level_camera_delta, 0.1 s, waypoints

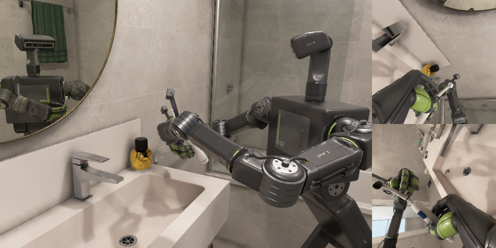R 29 331 1034, 73 -10 -68, -54 53 -66, 21, tips 15 28 125, 21 63 126, 4 64 125, -12 63 122, -28 61 110. L -28 248 1004, 33 9 94, 86 -44 -26, 5, tips 15 -36 124, 24 -56 125, 6 -57 126, -10 -43 56, -22 -42 51. Camera 509, 1 24 97, 100 -2 0

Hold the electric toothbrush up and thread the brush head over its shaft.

R500500500501501501486t500513497i500493498m500495498r501497499l500500500 L500500497500500500495t501488496i498506498m500506496r501501500l501501501
